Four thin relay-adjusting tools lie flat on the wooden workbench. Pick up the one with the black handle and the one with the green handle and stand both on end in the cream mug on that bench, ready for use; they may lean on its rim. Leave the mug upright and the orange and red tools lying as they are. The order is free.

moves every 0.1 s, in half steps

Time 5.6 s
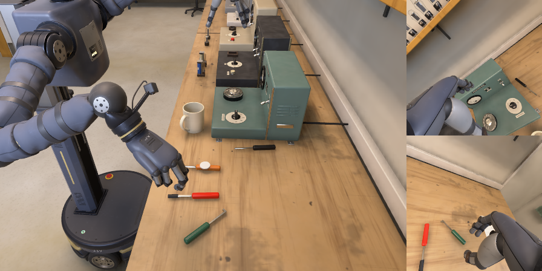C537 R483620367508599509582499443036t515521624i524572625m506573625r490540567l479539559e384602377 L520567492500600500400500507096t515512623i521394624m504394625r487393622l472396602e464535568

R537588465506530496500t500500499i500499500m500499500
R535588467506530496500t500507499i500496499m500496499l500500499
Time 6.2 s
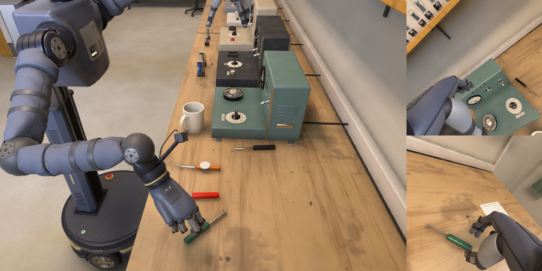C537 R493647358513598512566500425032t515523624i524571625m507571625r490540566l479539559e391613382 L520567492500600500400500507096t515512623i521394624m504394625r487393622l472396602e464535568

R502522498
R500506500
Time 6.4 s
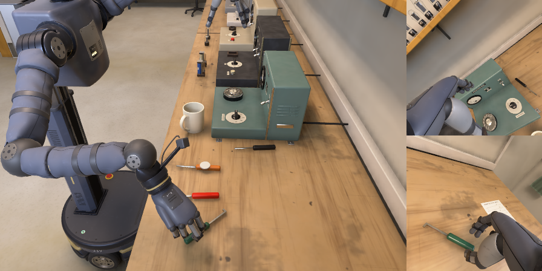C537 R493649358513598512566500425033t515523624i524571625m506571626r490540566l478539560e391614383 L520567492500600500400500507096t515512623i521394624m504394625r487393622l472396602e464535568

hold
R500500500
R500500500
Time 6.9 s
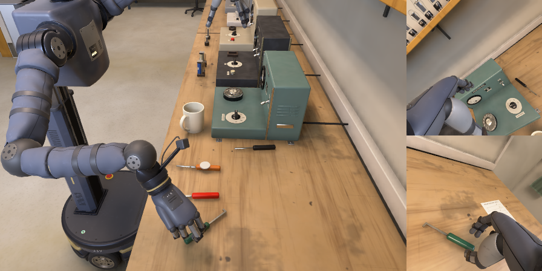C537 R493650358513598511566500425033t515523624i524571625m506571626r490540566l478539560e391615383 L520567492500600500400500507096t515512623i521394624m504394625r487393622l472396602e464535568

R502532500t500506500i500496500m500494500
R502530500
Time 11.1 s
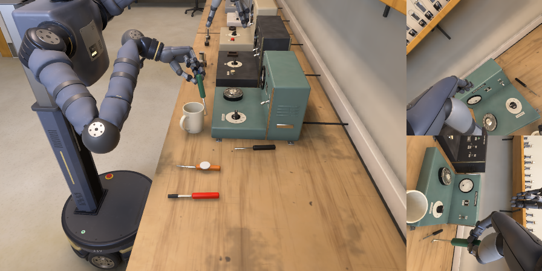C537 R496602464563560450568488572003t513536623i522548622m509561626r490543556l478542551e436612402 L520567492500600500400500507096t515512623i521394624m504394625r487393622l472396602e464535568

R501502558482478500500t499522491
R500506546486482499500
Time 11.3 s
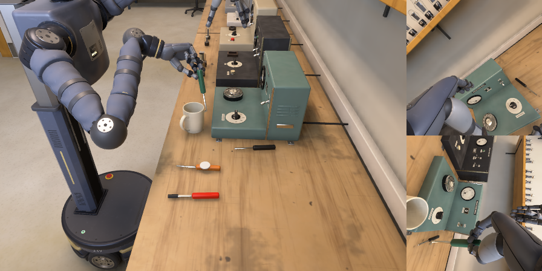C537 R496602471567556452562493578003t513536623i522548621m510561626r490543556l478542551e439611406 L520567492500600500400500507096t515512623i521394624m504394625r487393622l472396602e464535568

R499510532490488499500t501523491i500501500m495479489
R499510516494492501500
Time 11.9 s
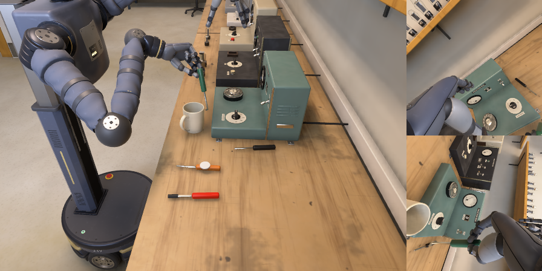C537 R496603476570553453557498582004t513536624i522549621m511561626r490543556l478542551e441612408 L520567492500600500400500507096t515512623i521394624m504394625r487393622l472396602e464535568

R502486500513500517500
R502482498518500525500t503524490m494478488e512482501
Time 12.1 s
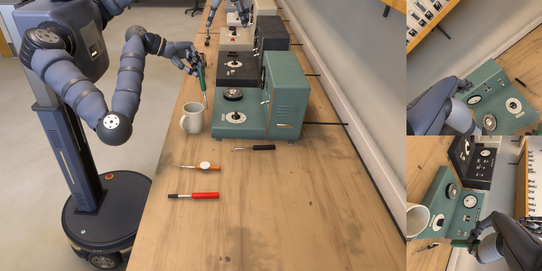C537 R496602476567560456557497582004t514536624i522549622m511561626r490543556l478542551e442611408 L520567492500600500400500507096t515512623i521394624m504394625r487393622l472396602e464535568

R504480498520500526500e512480501
R504480498522500528500
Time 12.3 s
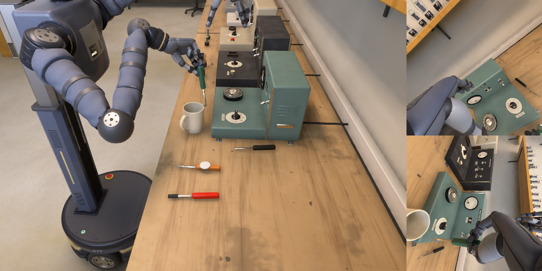C537 R496600476560570461557497582003t516536624i522550622m508560626r490543556l478542551e443608408 L520567492500600500400500507096t515512623i521394624m504394625r487393622l472396602e464535568

R504480498522498528500
R506486497522498528500
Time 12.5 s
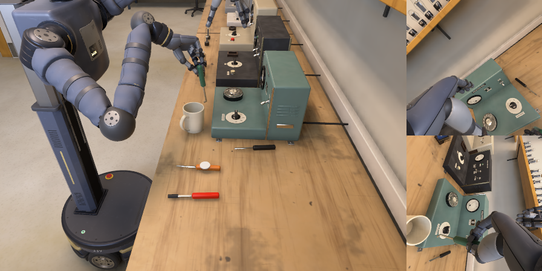C537 R496599476552579468557496582003t518537623i522550622m507559626r490543556l478542551e444607409 L520567492500600500400500507096t515512623i521394624m504394625r487393622l472396602e464535568

R508494497522500528500t498522491i500498499m498480489
R508502497522500528500
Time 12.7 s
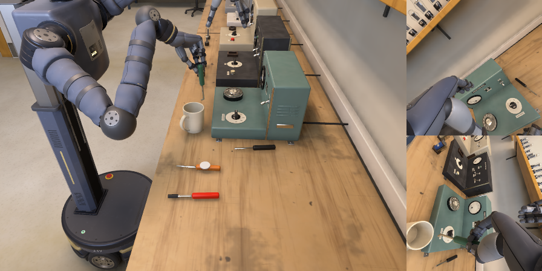C537 R497598476543587475557495582003t518537624i522550622m507559626r490543556l478542551e445607409 L520567492500600500400500507096t515512623i521394624m504394625r487393622l472396602e464535568

R506510497522500528500
R504514496522500528500
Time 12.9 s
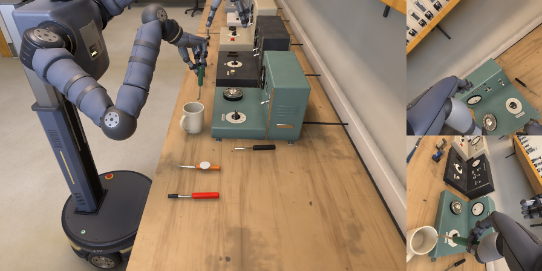C537 R497600476533593483558494581003t518536624i523550622m509559626r490543556l478542551e444608410 L520567492500600500400500507096t515512623i521394624m504394625r487393622l472396602e464535568

R504514496522498526500
R504512498518498521500t497523490i499500500m496480488
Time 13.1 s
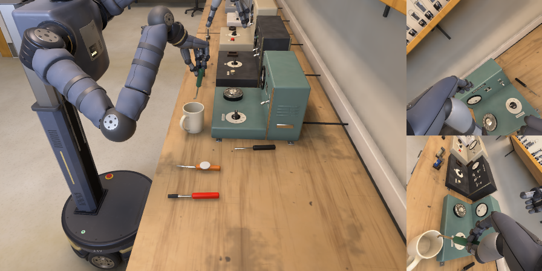C537 R497601475524597491558493581003t518536624i523550622m509559626r490543556l478542551e444610410 L520567492500600500400500507096t515512623i521394624m504394625r487393622l472396602e464535568

R502508498511500515500
R500504500505500508500
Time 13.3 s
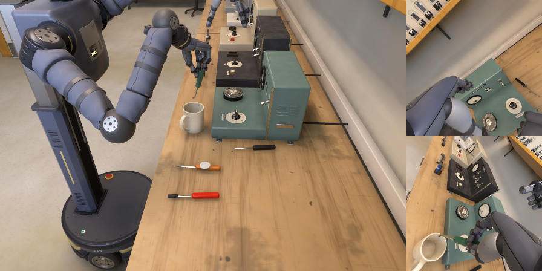C537 R497602475518598496558493581003t518536624i522550622m507559625r490543556l478542551e443610410 L520567492500600500400500507096t515512623i521394624m504394625r487393622l472396602e464535568

hold
R500500500500500500500i500498499m499481490
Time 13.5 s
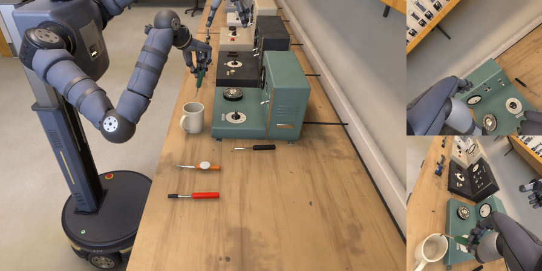C537 R497603476517599497558493581003t518537624i522550622m506559625r490543556l478542551e443611410 L520567492500600500400500507096t515512623i521394624m504394625r487393622l472396602e464535568

hold
R498500500t496521491
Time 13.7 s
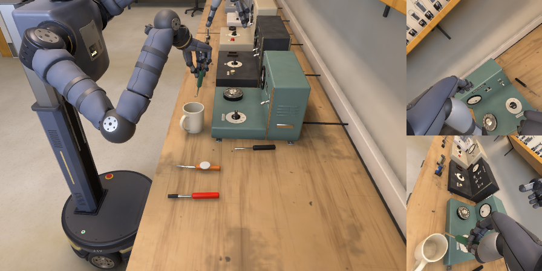C537 R497603475517599497558493581001t518538623i522550622m503558625r490543556l478542551e443611410 L520567492500600500400500507096t515512623i521394624m504394625r487393622l472396602e464535568

R486502497492500497500
R476506496483500491500t494519492
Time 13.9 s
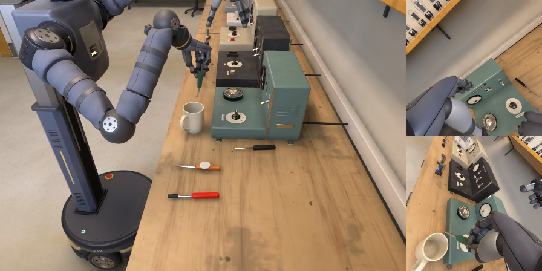C537 R496603475517598494558494581001t518538623i522550622m503558625r490543556l478542551e443610410 L520567492500600500400500507096t515512623i521394624m504394625r487393622l472396602e464535568

R474522498483500491500
R478542500485500493500
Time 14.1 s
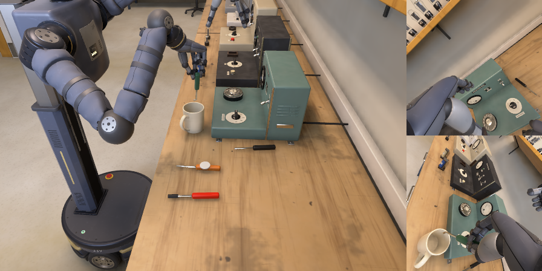C537 R493605475521597488558498581001t518538623i522550622m503558625r490543556l478542551e442611409 L520567492500600500400500507096t515512623i521394624m504394625r487393622l472396602e464535568

R488562501
R498574500t493519491
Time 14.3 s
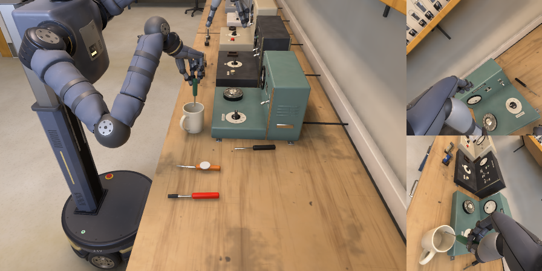C537 R492611474523596484558500581001t518538623i522550622m503558625r490543556l478542551e439614407 L520567492500600500400500507096t515512623i521394624m504394625r487393622l472396602e464535568

R500574500
R500564500
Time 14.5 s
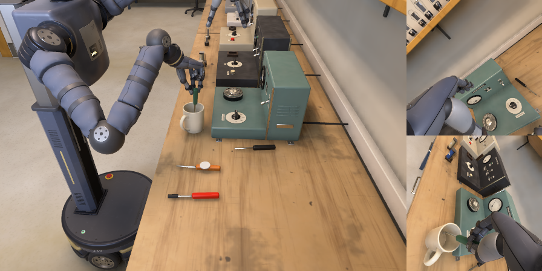C537 R492620474522596484558500582001t517538623i522550622m503558625r490543556l478542551e435618406 L520567492500600500400500507096t515512623i521394624m504394625r487393622l472396602e464535568

R498548500t492519491m502481489
R498532500t495514495m502484492
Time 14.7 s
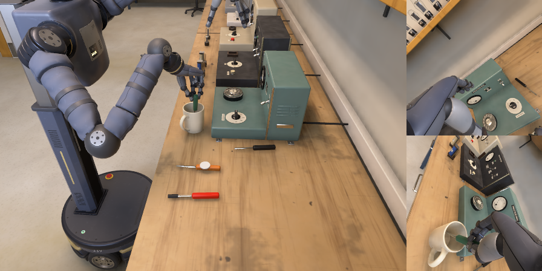C537 R492626474522596484558500581001t517538623i522550622m504559625r490543556l478542551e432620405 L520567492500600500400500507096t515512623i521394624m504394625r487393622l472396602e464535568

R500518502t498505499i500499500m500495498
R500510500t500501500i500501500m498500500
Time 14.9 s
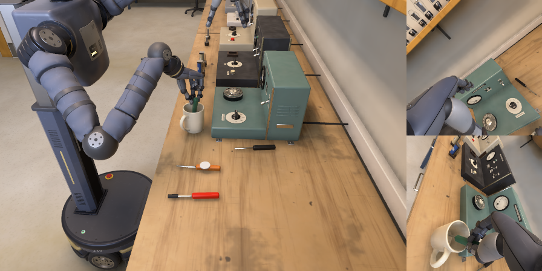C537 R492628475522596484558500582002t517537624i522549622m503559625r490543556l478542551e430621405 L520567492500600500400500507096t515512623i521394624m504394625r487393622l472396602e464535568

R500504500t500499499i500503500m499502500
Rt500498499i500504500m499503499
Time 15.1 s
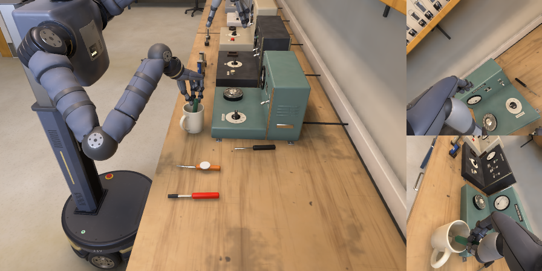C537 R492628474522596484558500582004t517536624i522550622m503561626r490543556l478542551e430622405 L520567492500600500400500507096t515512623i521394624m504394625r487393622l472396602e464535568

Rt500497499i500505500m499503499
Rt499490501i501512503m501508500r500498504l501498503
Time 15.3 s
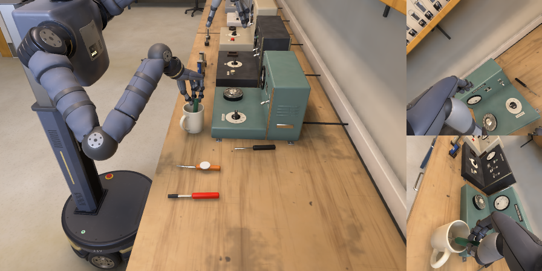C537 R492628474522596484558500582008t517535623i522553622m502562625r490543556l478542551e430622405 L520567492500600500400500507096t515512623i521394624m504394625r487393622l472396602e464535568

Ri501513503m502506500r500499504l500499503
R500494500t498491501i501513502m503507500r500498507l501498506
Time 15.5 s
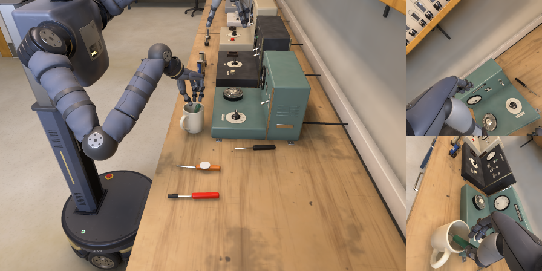C537 R492628474522596484558500582021t516528624i523562624m503567625r490542559l478541553e430622405 L520567492500600500400500507096t515512623i521394624m504394625r487393622l472396602e464535568

R498478502i501508501m503503500r500500504l500499503
R506462499500498498500t499497500r500500504l500500502
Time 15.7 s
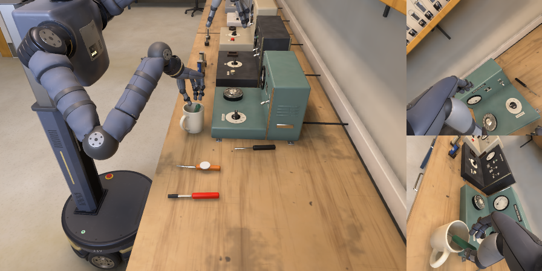C537 R492626475522596484558500581029t516524624i523568625m505570625r490541562l478540556e431621405 L520567492500600500400500507096t515512623i521394624m504394625r487393622l472396602e464535568

R523450490500494496500i500503500m501501500r500500502l500500502
R542452478501490494500i500502500r500500502
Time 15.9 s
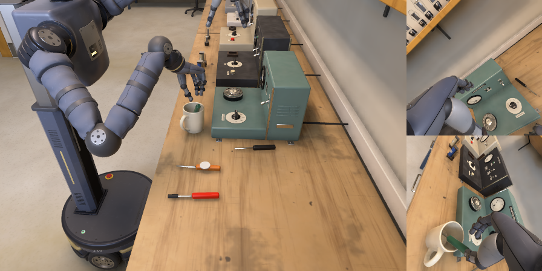C537 R494621474524596485556499583032t515523624i524570625m506570625r490541564l478540557e434618405 L520567492500600500400500507096t515512623i521394624m504394625r487393622l472396602e464535568

R563468466505482490500r500500502
R577486457507478485500l501500501
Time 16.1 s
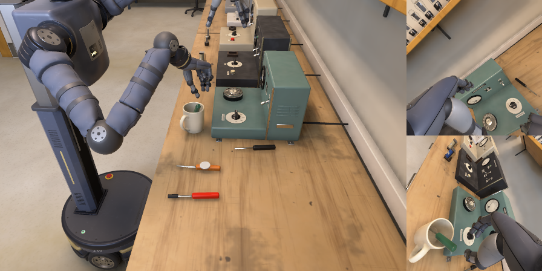C537 R501617471528595488551496586033t515523624i524571625m506571625r490541565l478540558e435616405 L520567492500600500400500507096t515512623i521394624m504394625r487393622l472396602e464535568

R580502453505476484500r500499501l501500501
R580514455505476484500
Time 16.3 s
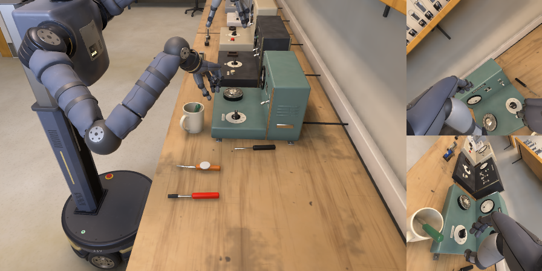C537 R510617466535593493542491590033t515523624i524571625m506571625r490541565l479540558e434615404 L520567492500600500400500507096t515512623i521394624m504394625r487393622l472396602e464535568

R579522457507478483500r500499501
R577530457507476483500l500499501e507510513
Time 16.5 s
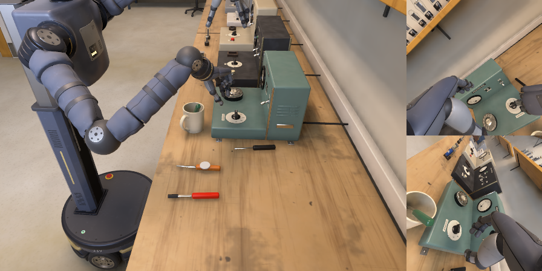C537 R519619461541591499534486593033t515523624i524571625m506571625r490540566l479540559e435615404 L520567492500600500400500507096t515512623i521394624m504394625r487393622l472396602e464535568

R575538457505476484500e514510521
R571544460505476484500
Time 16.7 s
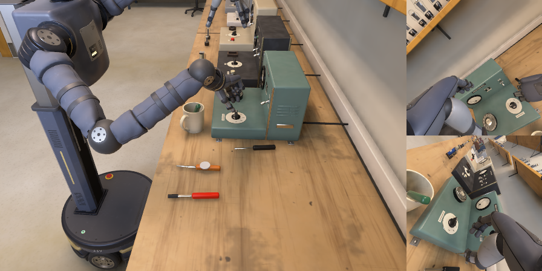C537 R528623457545589505524483596033t515523624i524571625m506571625r490540566l478539560e436616406 L520567492500600500400500507096t515512623i521394624m504394625r487393622l472396602e464535568

R569552460505476484500
R563560462505476484500
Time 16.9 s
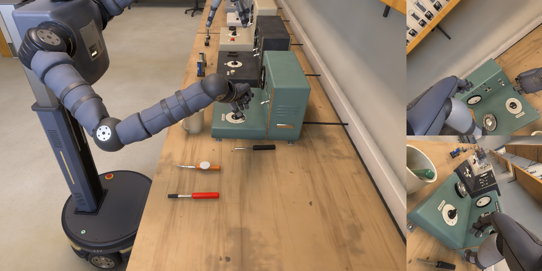C537 R536629452550586511514479597033t515523624i524571625m506571625r490540566l478539560e439616409 L520567492500600500400500507096t515512623i521394624m504394625r487393622l472396602e464535568

R557568467505478484500
R546572472503480486500
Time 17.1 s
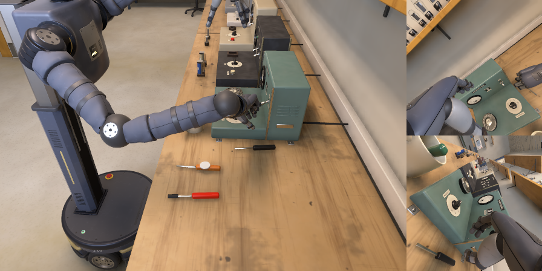C537 R542636449554583518504476597033t515523624i524571625m506571625r490540566l478539560e442616414 L520567492500600500400500507096t515512623i521394624m504394625r487393622l472396602e464535568

R531568481501486490500
R517558488499492494500
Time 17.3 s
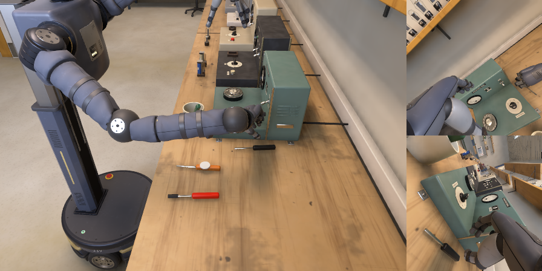C537 R546643447556580522497475597033t515523624i524571625m506571625r490540566l478539560e446615418 L520567492500600500400500507096t515512623i521394624m504394625r487393622l472396602e464535568

R506544496
R502526498
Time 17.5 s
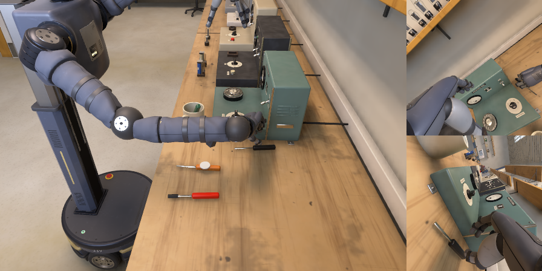C537 R547649446556580523496475597033t515523624i524571625m506571625r490540566l478539560e447615420 L520567492500600500400500507096t515512623i521394624m504394625r487393622l472396602e464535568

hold
hold
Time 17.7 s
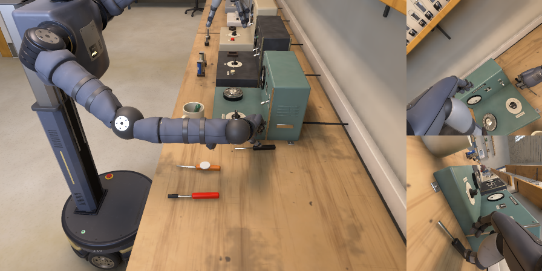C537 R547650446556580523496476597033t515523624i524571625m506571625r490540566l478539560e447615420 L520567492500600500400500507096t515512623i521394624m504394625r487393622l472396602e464535568

hold
hold
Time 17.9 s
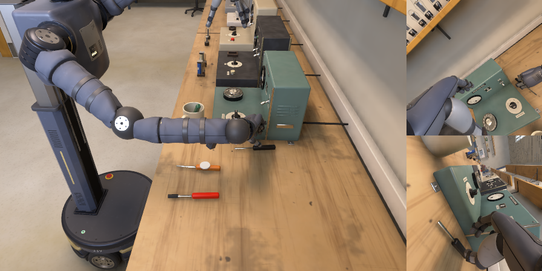C537 R547650446556580522496476597033t515523624i524571625m506571625r490540566l478539560e447615420 L520567492500600500400500507096t515512623i521394624m504394625r487393622l472396602e464535568

R500514498
R500528498t500503500i500497500m500497500
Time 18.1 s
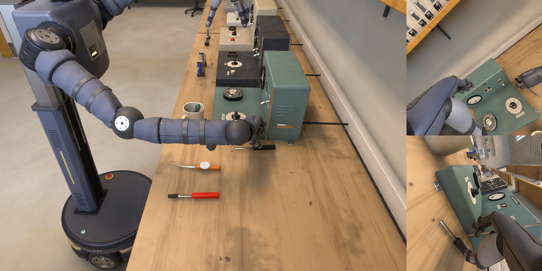C537 R547652446556580522496476597033t515523624i524571625m506571625r490540566l478539560e447615420 L520567492500600500400500507096t515512623i521394624m504394625r487393622l472396602e464535568

R500530500i500499500m500499500r500500499
R500526500t500507499i500498500m500497499r500500497l501501498
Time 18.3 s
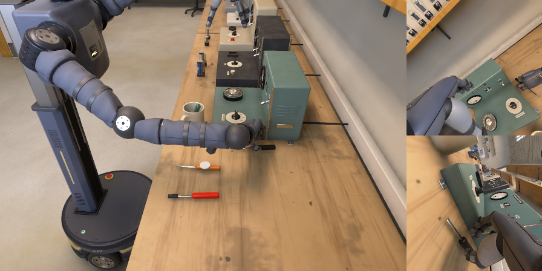C537 R547655446556580522496476597029t515526624i524569625m506569625r490540566l478539560e448615421 L520567492500600500400500507096t515512623i521394624m504394625r487393622l472396602e464535568

R500518500t499500500m500499500r501500500l501500500
R500512502t500503500i500498500m500498500r500501500
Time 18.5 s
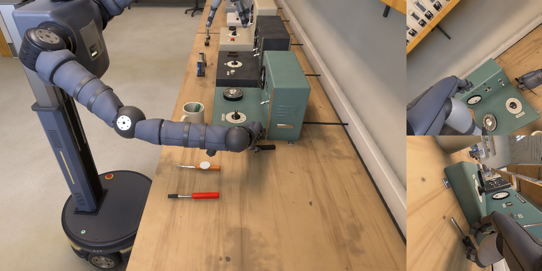C537 R547657446556580522496476597026t515527624i524569625m506568625r490540565l479539559e448616422 L520567492500600500400500507096t515512623i521394624m504394625r487393622l472396602e464535568

Rt500500501r500500501l500500501
Rt500502500i500499500
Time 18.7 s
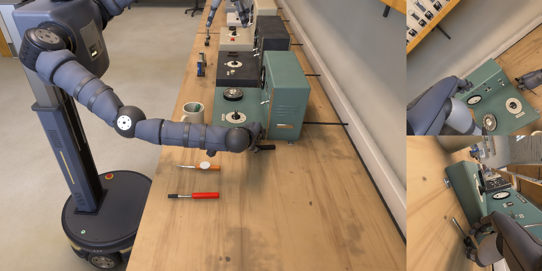C537 R547658446556580522496476597024t515528624i524568625m506567625r490540566l479539559e448616423 L520567492500600500400500507096t515512623i521394624m504394625r487393622l472396602e464535568

Rt501507498i500497499m500497499r500500498l500501498
Rt500504500i500496500m500496500r500500501l501500500
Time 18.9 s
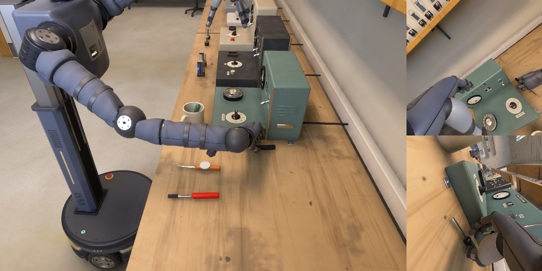C537 R547658446556580522496476597020t516531623i524566624m506566624r490540565l479539558e448616423 L520567492500600500400500507096t515512623i521394624m504394625r487393622l472396602e464535568

Ri500497501r500500501l500500501
Ri500498501m500497501
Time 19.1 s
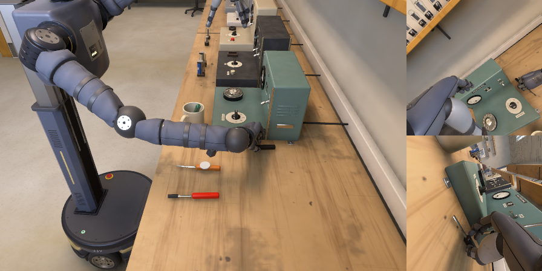C537 R547657446556580522496476597017t515532624i524564625m506564625r490540566l479539560e448616423 L520567492500600500400500507096t515512623i521394624m504394625r487393622l472396602e464535568

Rt500502500i500496500m500496500
Rt500504500i500494500m500496500
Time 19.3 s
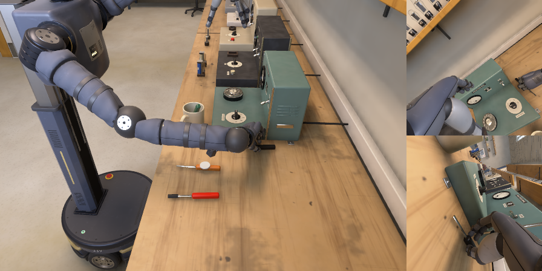C537 R547657446556580522496476597014t515533624i524562625m506561625r490540566l478539560e448616423 L520567492500600500400500507096t515512623i521394624m504394625r487393622l472396602e464535568

Rm500495500
Rt500499500i500500499m500496500
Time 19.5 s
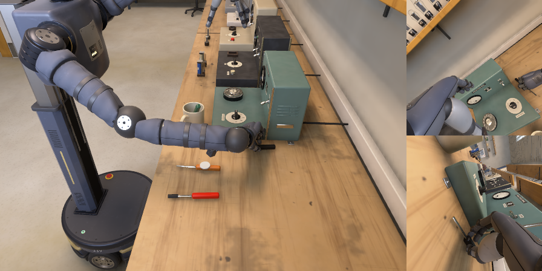C537 R547657446556580522496476597012t515533625i524561626m506559625r490540566l478539560e448616423 L520567492500600500400500507096t515512623i521394624m504394625r487393622l472396602e464535568

Ri500501499m500496500
Rm500495500
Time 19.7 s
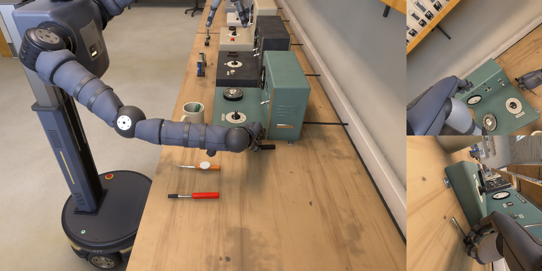C537 R547657446556580522496476597013t515532625i524562625m506558625r490540566l478539560e448616423 L520567492500600500400500507096t515512623i521394624m504394625r487393622l472396602e464535568

hold
Rm500495500
